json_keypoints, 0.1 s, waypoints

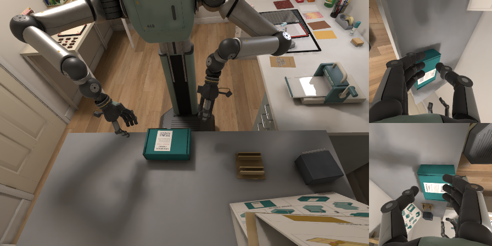R 548 -152 996, 17 33 -93, -98 1 -18, 50, tips 0 -35 145, 23 33 147, 0 33 147, -23 33 146. L 483 186 984, 58 -21 -79, 81 0 59, 22, tips 0 20 145, 23 -19 147, 0 -19 146, -23 -19 146. Base. Camera 981 195 1666, -56 -12 -82, -5 99 -11
{"right": {"points": [527.7, -191.7, 1106.9, 583.1, -152.4, 1001.9, 513.9, -151.7, 989.3], "thumb": [0.0, -34.6, 144.6], "index": [23.0, 33.1, 146.6], "middle": [0.0, 33.5, 146.6], "ring": [-23.0, 33.1, 146.4]}, "left": {"points": [413.9, 210.6, 1078.8, 500.2, 185.7, 996.5, 466.6, 185.7, 971.8], "thumb": [0.0, 20.2, 144.8], "index": [23.0, -19.1, 146.6], "middle": [0.0, -19.2, 146.3], "ring": [-23.0, -18.7, 146.2]}, "base": [0.0, 0.0, 0.000]}

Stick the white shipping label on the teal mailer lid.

{"right": {"points": [528.4, -212.8, 1110.2, 584.0, -168.6, 1007.2, 514.7, -167.8, 994.3], "thumb": [0.0, -35.0, 144.7], "index": [23.0, 33.5, 146.3], "middle": [0.0, 33.6, 146.6], "ring": [-23.0, 32.8, 146.3]}, "left": {"points": [414.8, 216.2, 1083.5, 500.8, 190.7, 1001.0, 466.8, 190.8, 976.3], "thumb": [0.0, 20.2, 144.4], "index": [23.0, -17.9, 146.0], "middle": [0.0, -18.5, 146.2], "ring": [-23.0, -18.5, 146.1]}, "base": [0.0, 0.0, 0.001]}
